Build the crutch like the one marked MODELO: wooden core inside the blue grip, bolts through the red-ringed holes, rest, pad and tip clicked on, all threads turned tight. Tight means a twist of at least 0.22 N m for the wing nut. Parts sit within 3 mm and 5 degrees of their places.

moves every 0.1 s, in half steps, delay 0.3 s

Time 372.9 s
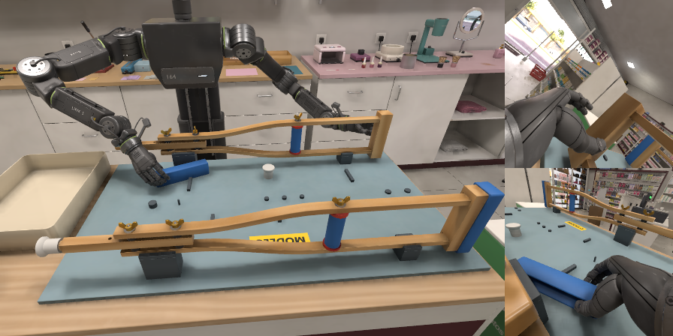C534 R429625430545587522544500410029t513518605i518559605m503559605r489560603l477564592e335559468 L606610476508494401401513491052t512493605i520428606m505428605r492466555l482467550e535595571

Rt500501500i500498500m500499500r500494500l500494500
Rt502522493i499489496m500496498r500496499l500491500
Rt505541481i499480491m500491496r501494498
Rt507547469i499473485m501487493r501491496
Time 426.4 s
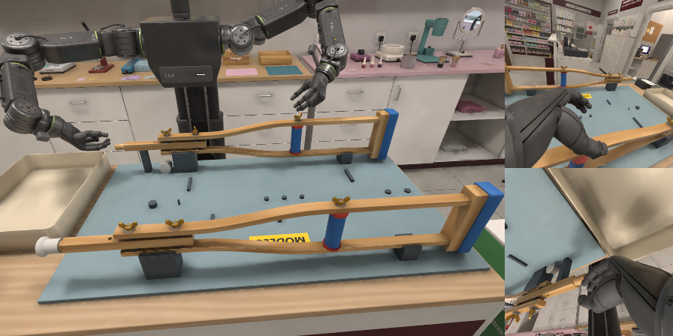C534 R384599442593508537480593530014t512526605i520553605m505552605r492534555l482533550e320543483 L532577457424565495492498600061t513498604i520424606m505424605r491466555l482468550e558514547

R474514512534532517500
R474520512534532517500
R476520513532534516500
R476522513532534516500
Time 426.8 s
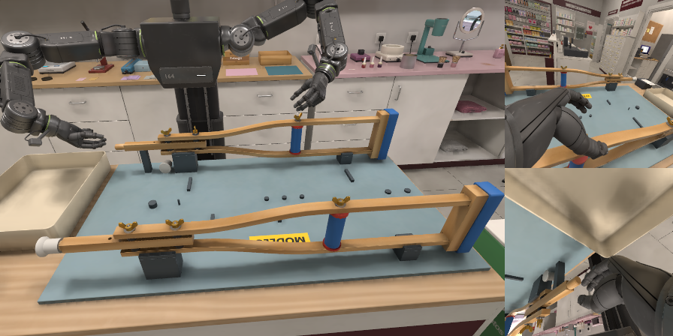C534 R380601443597512519480584551014t512526605i520553605m505552605r492534555l482533550e317543487 L532577457424565495492498600061t513498604i520424606m505424605r491466555l482468550e557514547

R476520513532532516500
R476520513532532516500
R477520511532532516500
R481518510529528515500
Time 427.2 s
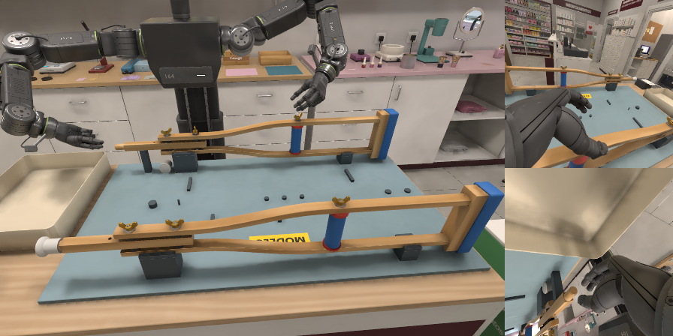C534 R376604444598519503485570570014t512526605i520553605m505552605r492534555l482533550e315544490 L532577457424565495492498600061t513498604i520424606m505424605r491466555l482468550e557514547

R486514508523524513500
R508508507514514509500
R529504508507508505500
R544500508e503508492 Le501500496
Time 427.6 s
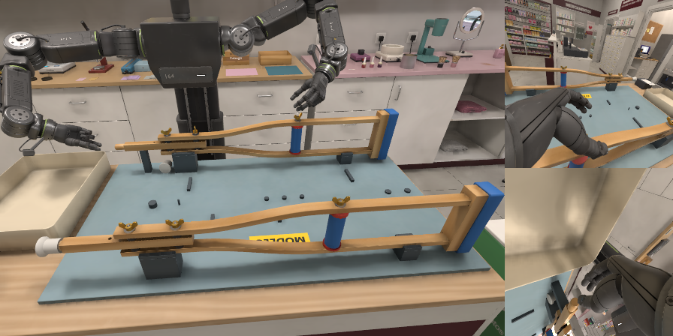C534 R372608445595528490493554584014t512526605i520553605m505552605r492534555l482533550e314545493 L532577457424565495492498600061t513498604i520424606m505424605r491466555l482468550e557514547

R545500506e505510493
R532498505e502508494
Re503506497
hold
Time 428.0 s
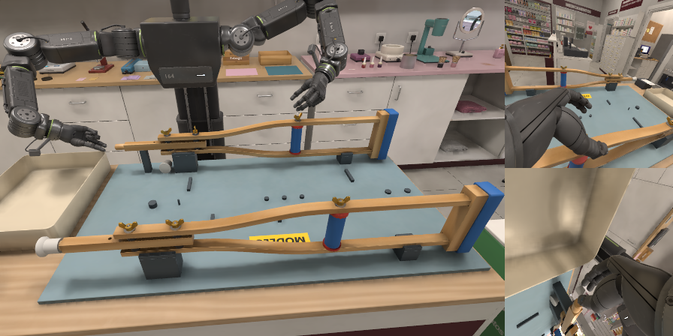C534 R377609446594531486496550586014t512526605i520553605m505552605r492534555l482533550e314545493 L532577457424565495492498600061t513498604i520424606m505424605r491466555l482468550e557514547

hold
hold
hold
hold
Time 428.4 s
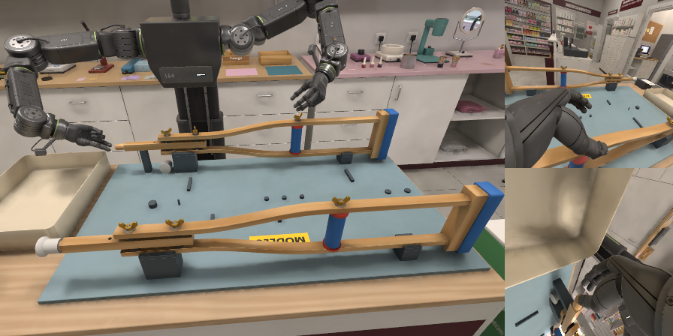C534 R380609446594531486496550586014t512526605i520553605m505552605r492534555l482533550e314546493 L532577457424565495492498600061t513498604i520424606m505424605r491466555l482468550e557514547

hold
R502500501
hold
hold
R499498502
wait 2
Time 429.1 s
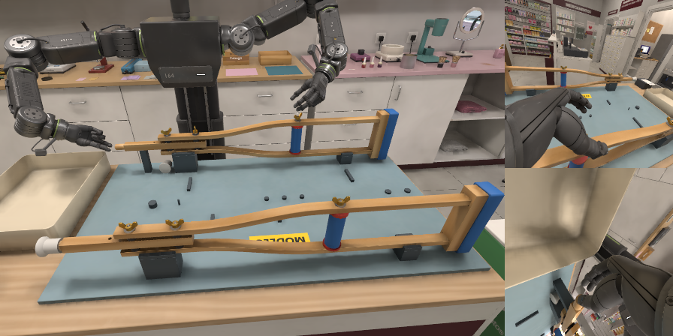C534 R380609446594531486496550586014t512526605i520553605m505552605r492534555l482533550e314546492 L532577457424565495492498600061t513498604i520424606m505424605r491466555l482468550e557514547

R504490501494496498500t500495500i500505500m500505500
R509478499486490497500t500489500i500510500m500511500
R514462497477484494500t500484500i500515500m500515500
R519452494471478492500t500482500i500517500m500517500
R524444494465474490500t500486500i500513500m500513500
R524442492463472491500
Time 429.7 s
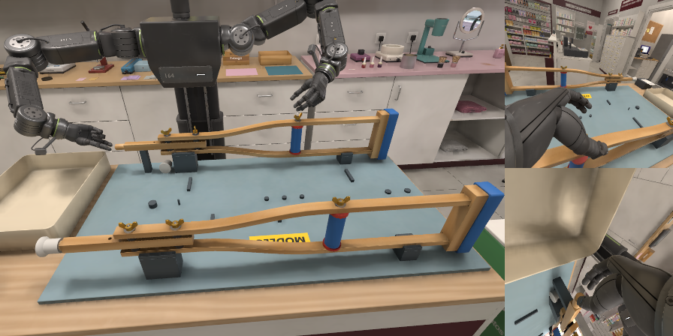C534 R381608446595530487495553585023t512522605i520557605m506557605r492534555l482533550e314546493 L532577457424565495492498600061t513498604i520424606m505424605r491466555l482468550e557514547

R526444492461472490500
R526452492461472490500i500501500
R526466492462472488500
R526478492462472488500
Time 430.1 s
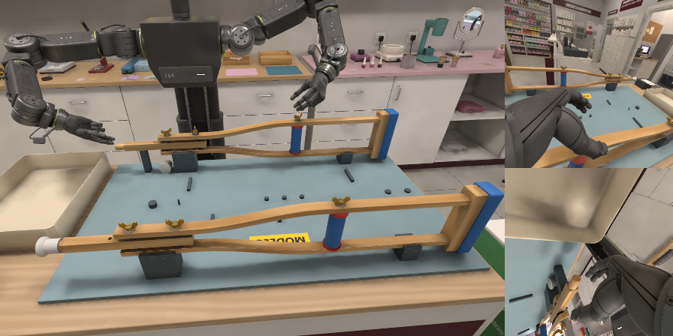C534 R385599445597524496487568572058t512504605i520574606m506574605r492534555l482533550e314544493 L532577457424565495492498600061t513498604i520424606m505424605r491466555l482468550e557514547

R526488492462472488500
R526496492462474488500
R526500492461474490500
R526500492461472490500
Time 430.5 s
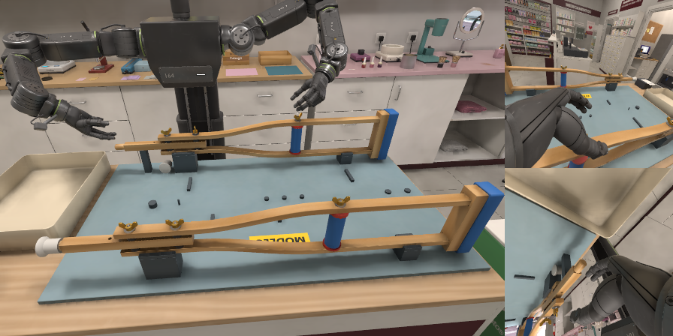C534 R389592444598518507481583552060t512503605i520575606m506575605r492534555l482533550e314543492 L532577457424565495492498600061t513498604i520424606m505424605r491466555l482468550e557514547

R526498492461472490500
R526498492461472490500e511498483
R526500492461472490500e511496483
R526500492461474490500e511498483
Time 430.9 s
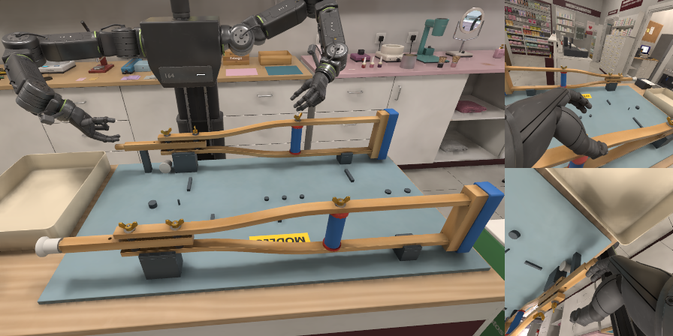C534 R394592442597516519479594528060t512503605i520575606m506575605r492534555l482533550e316543489 L532577457424565495492498600061t513498604i520424606m505424605r491466555l482468550e557514547

R526498492464474489500e511502483
R526498492462472488500e510502484
R526498492462472488500
R526498492461472490500
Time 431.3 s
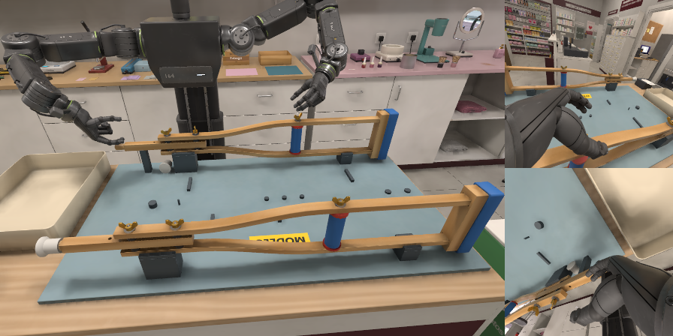C534 R398592441593516532482598503060t512503605i520575606m506575605r492534555l482533550e317543486 L532577457424565495492498600061t513498604i520424606m505424605r491466555l482468550e557514547

R526498492461474490500
R528496493461474490500
R525498494461472490500
R525498494461472490500
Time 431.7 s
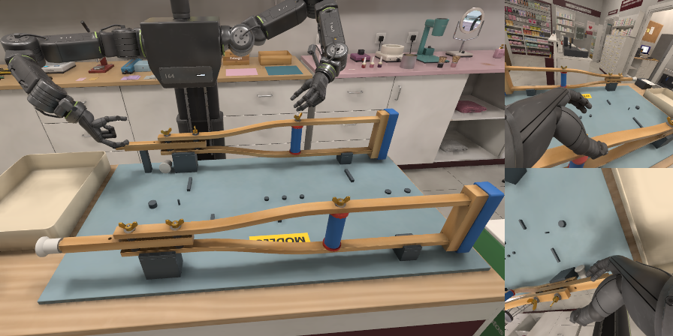C534 R403592440588519543490597478060t512503605i520575606m506575605r492534555l482533550e319543484 L532577457424565495492498600061t513498604i520424606m505424605r491466555l482468550e557514547

R525498494462472488500
R528498493462472488500
R528496493462474488500
R528496493461474490500
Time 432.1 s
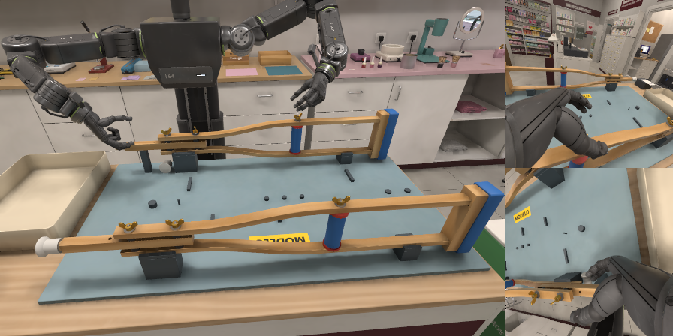C534 R407592438582525552501590456060t512503605i520575606m506575605r492534555l482533550e320544481 L532577457424565495492498600061t513498604i520424606m505424605r491466555l482468550e557514547

R527496495461474490500
R527496495461472490500e512504485
R525496494461472490500e512500485
R527498495462472488500
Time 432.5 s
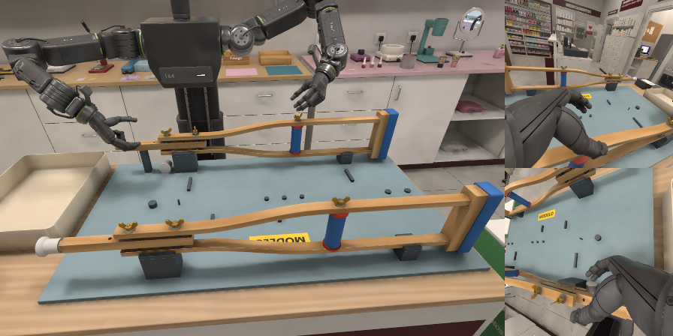C534 R412592437574533558515577438060t512503605i520575606m506575605r492534555l482533550e322546479 L532577457424565495492498600061t513498604i520424606m505424605r491466555l482468550e557514547

R527498495462472488500
R527498495462472488500
R527504495461472490500
R525516496461474490500
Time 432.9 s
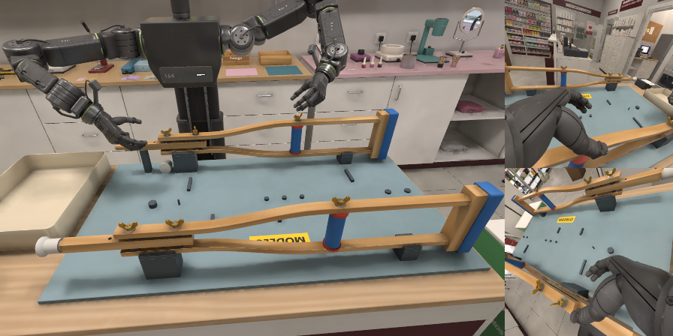C534 R416592436566543562530560426060t512503605i520575606m506575605r492534555l482533550e324546476 L532577457424565495492498600061t513498604i520424606m505424605r491466555l482468550e557514547

R527536497461474490500
R527558497462472488500
R527576497462472488500
R525588496461472490500
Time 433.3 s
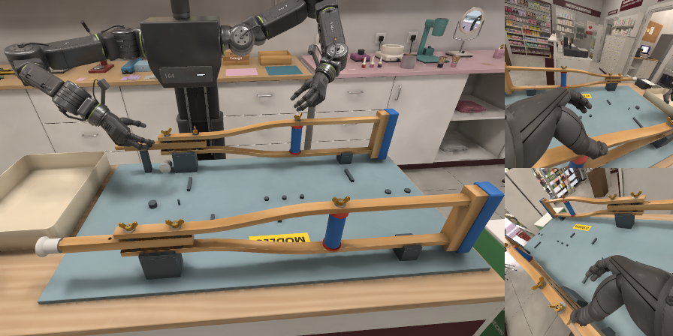C534 R421593435559553561546540421060t512503605i520575606m506575605r492534555l482533550e327549474 L533577457424565495492498600061t513498604i520424606m505424605r491466555l482468550e557514547

R523590496463476491500e528556487
R522586497467478492500
R518570498473482492500
R513552500479486494500
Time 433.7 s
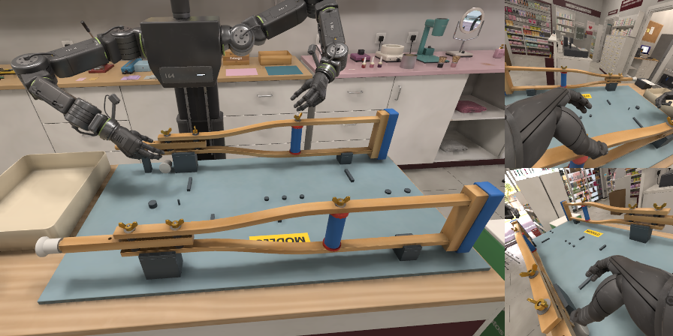C534 R426604434552563557561519423060t512503605i520575606m506575605r492534555l482533550e330558471 L533577457424565495492498600061t513498604i520424606m505424605r491466555l482468550e557514547

R506530500
R501514503494496498500
R499504502498498499500
hold
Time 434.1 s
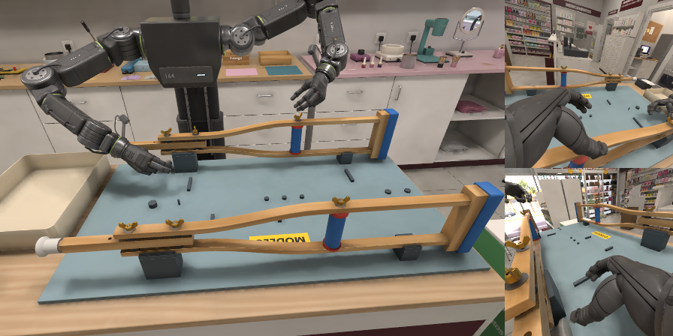C534 R429618432549570552571503429060t512503605i520575606m506575605r492534555l482533550e335566470 L533577457424565495492498600061t513498604i520424606m505424605r491466555l482468550e557514547

R499498502
hold
R498500510
R500504523
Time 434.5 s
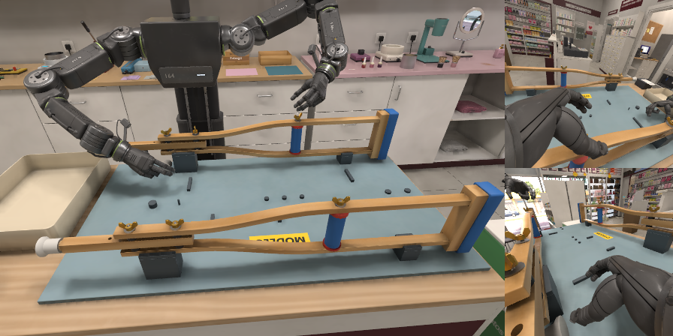C534 R429620432548571551572501431060t512503605i520575606m506575605r492534555l482533550e335568470 L533577457424565495492498600061t513498604i520424606m505424605r491466555l482468550e557514547

R498506533
R500504536
R498504535
R499504532500502500500
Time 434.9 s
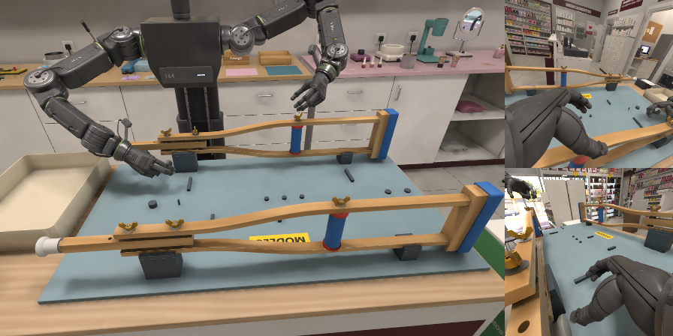C534 R430620434548571551572501431060t512503605i520575606m506575605r492534555l482533550e335568471 L533577457424565495492498600061t513498604i520424606m505424605r491466555l482468550e557514547

R499504527
R499506519
R500508513
R500510511
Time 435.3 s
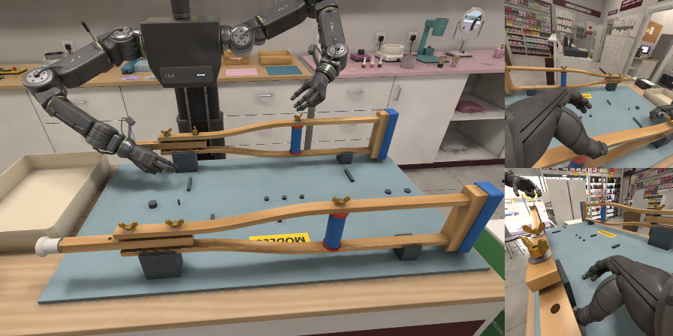C534 R430621440548571551572501430060t512503605i520575606m506575605r492534555l482533550e333568473 L533577457424565495492498600061t513498604i520424606m505424605r491466555l482468550e557514547

R501510504
R499506496
R498502489
R499500485
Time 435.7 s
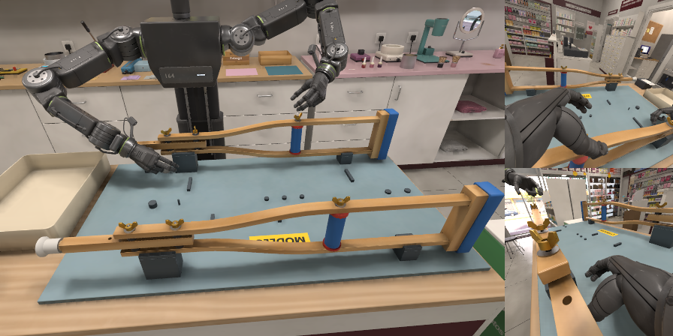C534 R430623442549571551572501430060t512503605i520575606m506575605r492534555l482533550e332568473 L533577457424565495492498600061t513498604i520424606m505424605r491466555l482468550e557514547

R500500483
R499498480
R500498477e513498488
R500500472
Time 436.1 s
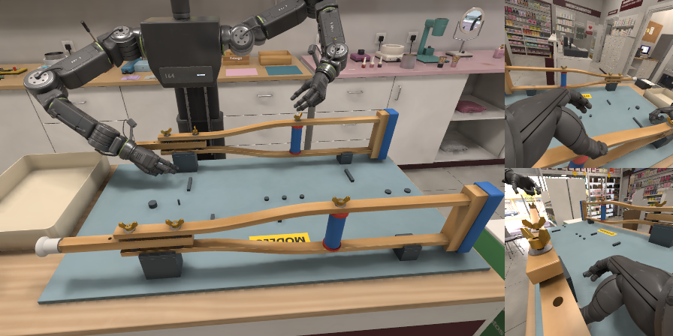C534 R430623440549571551572501430060t513502605i520575606m506575605r492534555l482533550e333569473 L533577457424565495492498600061t513498604i520424606m505424605r491466555l482468550e557514547

R500500470t499501500
R499500468
R499500468
R499498468
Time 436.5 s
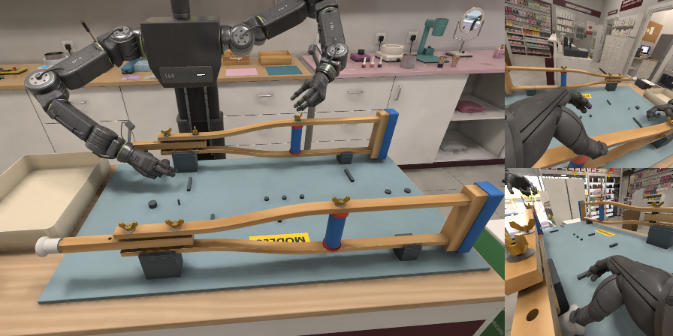C534 R430623436549571551572501430061t513502605i520575606m506575605r492534555l482533550e335569471 L533577457424565495492498600061t513498604i520424606m505424605r491466555l482468550e557514547

R498498470
R498498470
R498494476
R500486487
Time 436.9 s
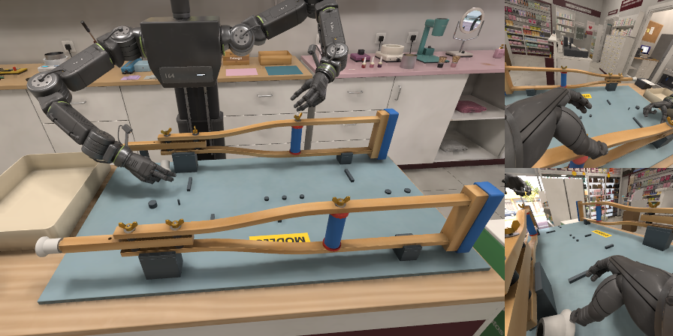C534 R430623430549571551572501430060t512503605i520575606m506575605r492534555l482533550e337570469 L533577457424565495492498600061t513498604i520424606m505424605r491466555l482468550e557514547

R499480497
R499476504
R496480505
hold
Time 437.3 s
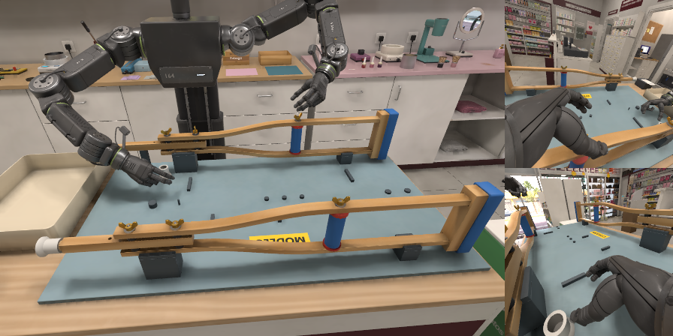C534 R430622426549571551572501430060t512503605i520575606m506575605r492534555l482533550e340571468 L533577457424565495492498600061t513498604i520424606m505424605r491466555l482468550e557514547

R499494504
hold
hold
hold
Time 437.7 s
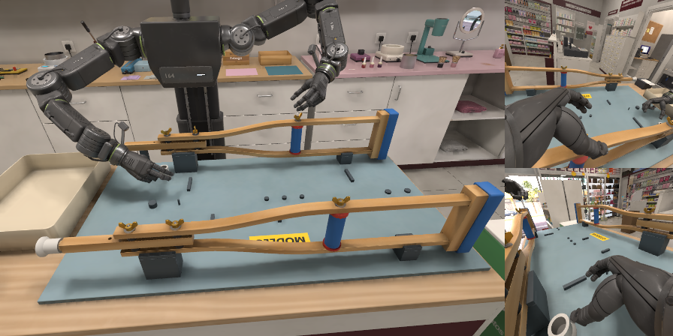C534 R430619426549571551572501430060t512503605i520575606m506575605r492534555l482533550e339569468 L533577457424565495492498600061t513498604i520424606m505424605r491466555l482468550e557514547

R491494518501494498500t500504500i500496500m500495500
R485490535503488497500
R482488544508480495500i500496500m500495500
R482488543514472492500t500503500i500496500m500497500
R485490535517466489500t500503500e515512493
R490492528517462489500t500499500i500500499
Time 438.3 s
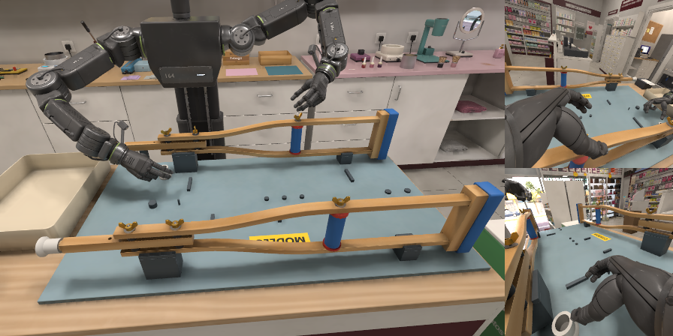C534 R429619428548571552573501432054t512505605i520572606m506572605r492534555l482533550e337569469 L533577457424565495492498600061t513498604i520424606m505424605r491466555l482468550e557514547

R492492523517462489500t501512499i500494500m500493499r500500499l500500499
R492494521515466488500t500501500i500499500m500499500r500499500l500499500
R494494517514472492500t501509499i500495500m500497499
R495496513509480493500t500497500i500503500m500503500r500500501
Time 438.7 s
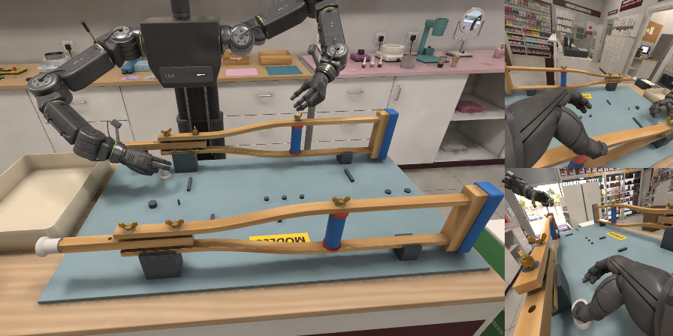C534 R427617435541563566584502446048t512508605i520569605m506569606r492534555l482533550e338571469 L532577457424565495492498600061t513498604i520424606m505424605r491466555l482468550e557514547

R497496508506488496500t500497500
Ri500503500
hold
Rm500501500
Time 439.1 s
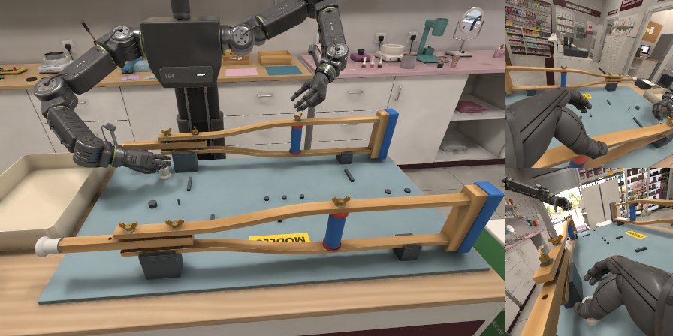C534 R426616438531556577593501462039t513515604i520566605m506566605r492533555l482532550e343573466 L533577457424565495492498600061t513498604i520424606m505424605r491466555l482468550e557514547

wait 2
R497516503
R497532503
R497546503500498500500
R499546502
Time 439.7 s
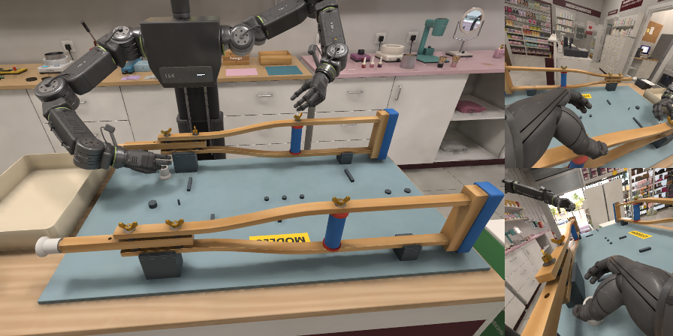C534 R425615439530554578593500464046t513510605i520569605m506569605r492534556l482532550e344573466 L533577457424565495492498600061t513498604i520424606m505424605r491466555l482468550e557514547

R499538502
R499530502
R497524501
R497518501
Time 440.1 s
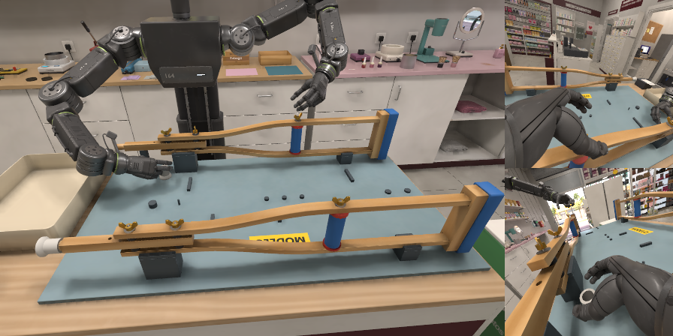C534 R425622439529554579594500465046t513510605i520569605m506569605r492534556l482532550e346577466 L533577457424565495492498600061t513498604i520424606m505424605r491466555l482468550e557514547

R497512501
hold
hold
Rt500503500i500497500m500497500
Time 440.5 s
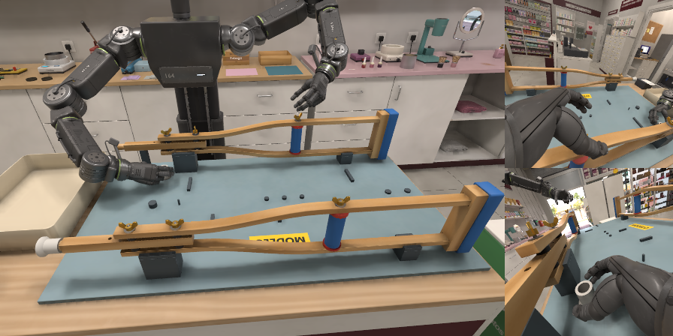C534 R425627439529554579594500465046t513510605i520569605m506569605r492534556l482532550e348579466 L533577457424565495492498600061t513498604i520424606m505424605r491466555l482468550e557514547

Rt500509500i500492500m500492500
Rt500512500i500488500m500488500
Rt500511500i500489500m500489500
Rt500508498i500496499m500496499r500500499
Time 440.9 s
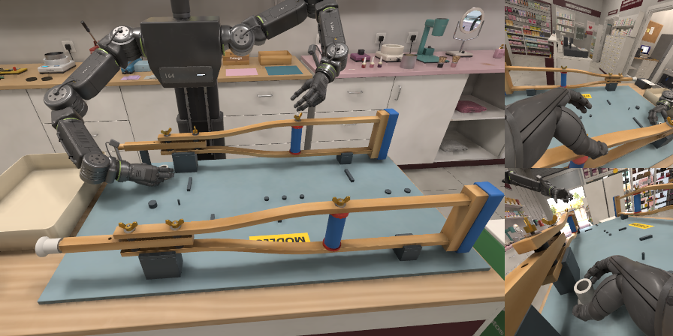C534 R425627439529554579594500465043t513511605i520567605m506567605r492534556l482532550e348579466 L533577457424565495492498600061t513498604i520424606m505424605r491466555l482468550e557514547

Rt502520493i499491497m499492496r500500497l501501498
Rt504533486i498485495m499486494
Rt504534485i498483494m499484493
Rt503533485i497481494m499482493r500500498l501500498
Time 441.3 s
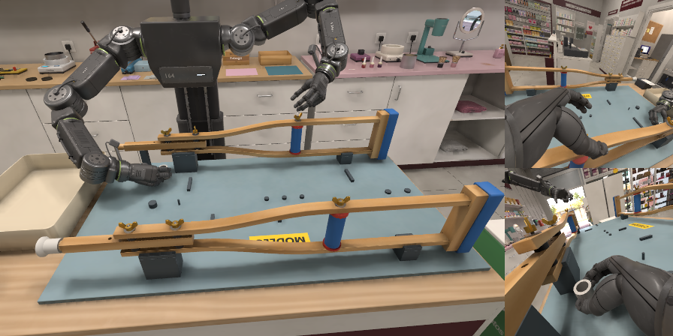C534 R425627439529554579594500465025t513520604i520558605m506558605r492534555l482532550e348579466 L533577457424565495492498600061t513498604i520424606m505424605r491466555l482468550e557514547

Rr500500498
Rr500500498l500500498
Rt504534484r500500498l500500498
hold
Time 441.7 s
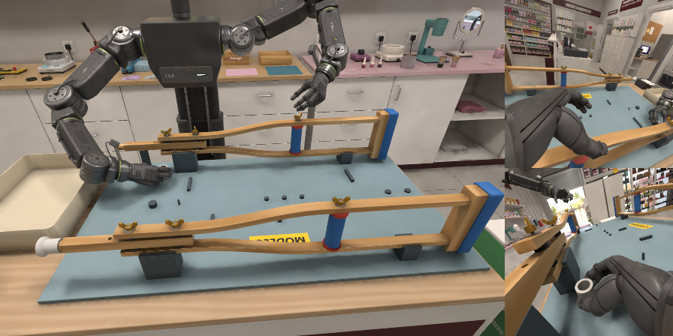C534 R425627439529554579594500465022t513523604i519557605m504558604r492534552l483533547e348579466 L533577457424565495492498600061t513498604i520424606m505424605r491466555l482468550e557514547

Rt503534484r500500498l500500498
hold
R498492499e500488494
R498476495r500501498l500501499
R495462490499502504500
R491452484497502509500
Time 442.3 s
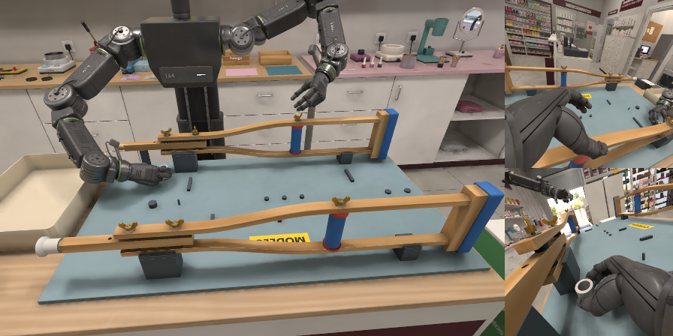C534 R425627439529554579594500465022t513523604i519557605m504558604r492534549l482533544e348579466 L533577457424565495492498600061t513498604i520424606m505424605r491466555l482468550e557514547

R480448478493504519500
R472442473490508528500
R464438465485510535500
R461432462484510539500t502534484r500501499l500501500
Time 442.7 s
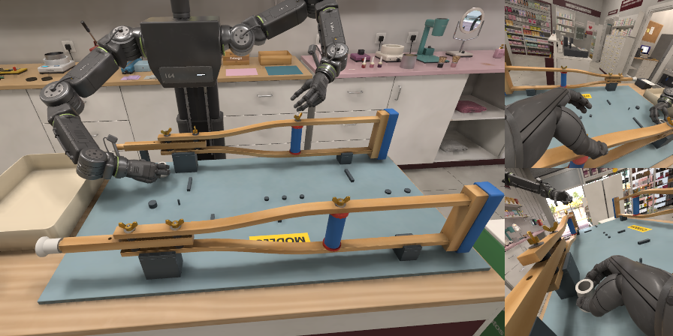C534 R425622437529556578593502464022t513523604i518557605m503557605r492535548l482534543e347576465 L533577457424565495492498600061t513498604i520424606m505424605r491466555l482468550e557514547

R457436461482510543500
R457444465482512543500
R455460471482512544500e487430495
R456474480480512542500
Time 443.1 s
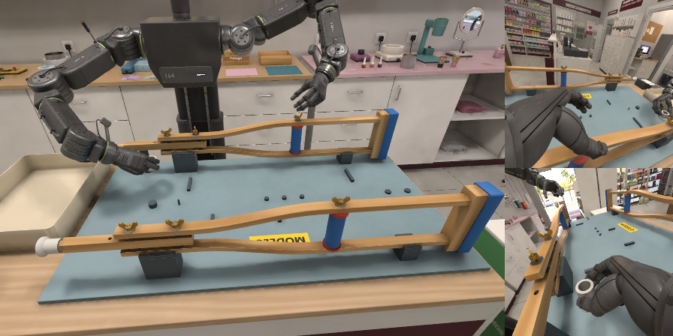C534 R419613431521566572590516459022t513523604i518557605m503557605r492535547l482534543e343565464 L533577457424565495492498600061t513498604i520424606m505424605r491466555l482468550e557514547

R455486488480510544500
R455494496482510543500
R454496503482510544500
R453498506482512543500
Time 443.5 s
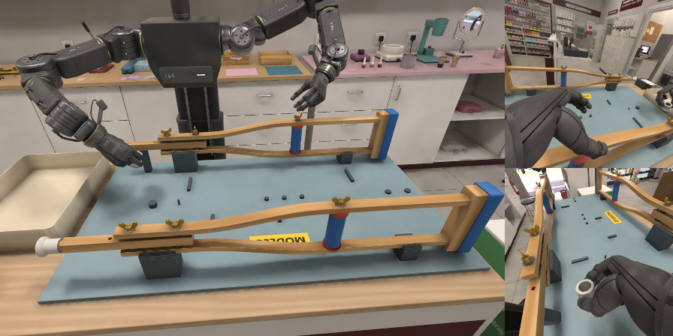C534 R412606425507576564580533451022t511523604i518557605m503558605r492536547l482535543e340553463 L533577457424565495492498600061t513498604i520424606m505424605r491466555l482468550e557514547

R454498511482512544500
R453498517482510544500e494452506
R453498523482510544500e498436506
R453498530482510544500e502432505
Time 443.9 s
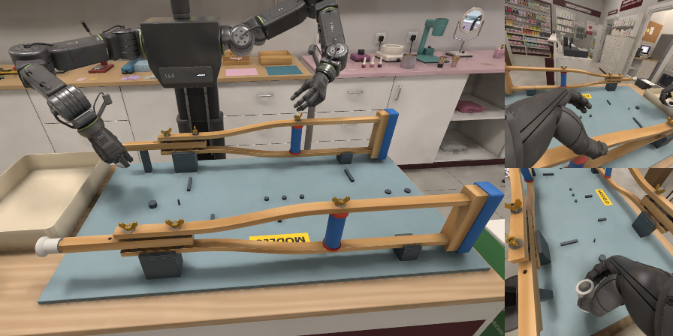C534 R404605425491583556566547442022t511523604i518557605m503558605r492536547l482535543e338546464 L533577457424565495492498600061t513498604i520424606m505424605r491466555l482468550e557514547

R452502538482512543500e504432508
R451504546482512543500e506442506
R450508554482510543500e506450506
R449512558482510544500e512456502
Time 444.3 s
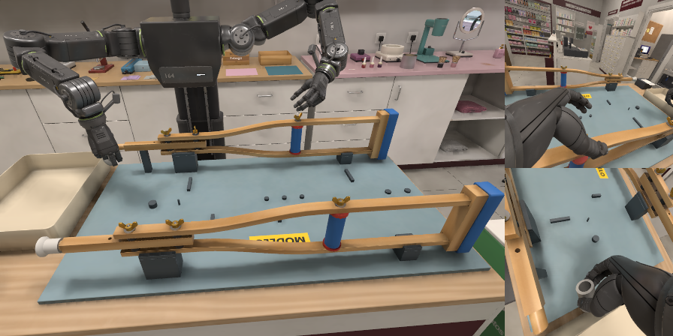C534 R395605428473583548549555432022t511523604i518557605m503558605r492536547l482535543e336537465 L532577457424565495492498600061t513498604i520424606m505424605r491466555l482468550e557514547

R450514561482510543500e520458499
R453514558486510539500e525462494
R465512549488508534500e532466488
R480508537490506526500e535474485
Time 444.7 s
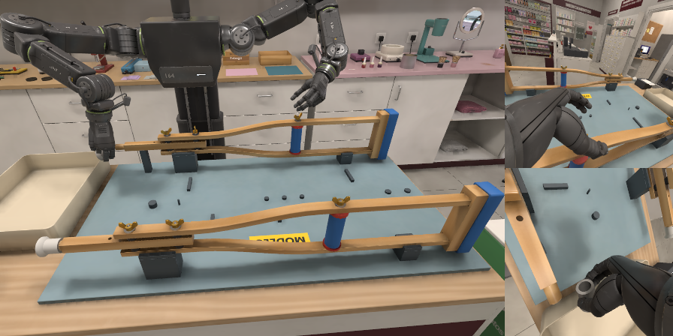C534 R387606436455579542530557424022t511523604i518557605m503558605r492536547l482535543e337528467 L533577457424565495492498600061t513498604i520424606m505424605r491466555l482468550e557514547

R499506527494504517500e543474482
R517504517e550472480
R522502510e547474483
hold
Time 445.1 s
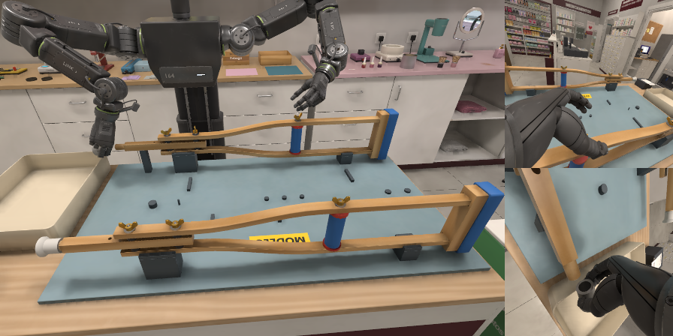C534 R380608444441571538514555418022t511523604i518557605m503558605r492536547l482535543e341522466 L533577457424565495492498600061t513498604i520424606m505424605r491466555l482468550e557514547

R508498503
hold
hold
R497500501
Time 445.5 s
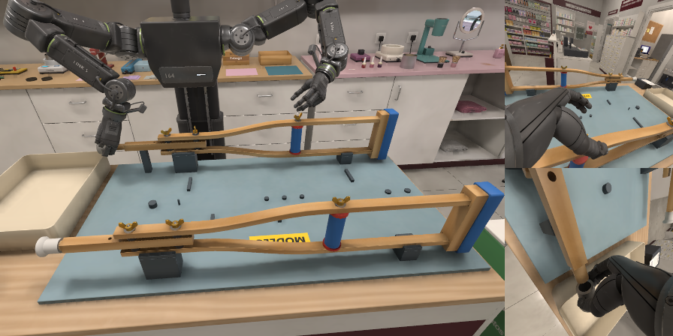C534 R383609446439569538511555417022t511523604i518557605m503558605r492536547l482535543e349518463 L533577457424565495492498600061t513498604i520424606m505424605r491466555l482468550e557514547

hold
hold
Rt503533485m501482492r499501500
R497500503
